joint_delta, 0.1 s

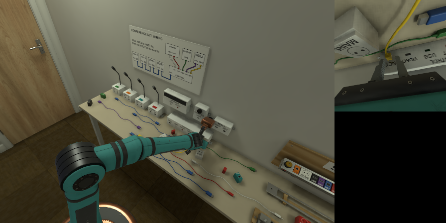R joints 7 7 112 37 22 -48, 832 -47 46, 70 14 -70, -19 98 0, 30. Base. Camera 180 -367 880, 53 54 -65, 74 -67 5

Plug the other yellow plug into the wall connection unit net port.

R501464517553551404500 B500500500
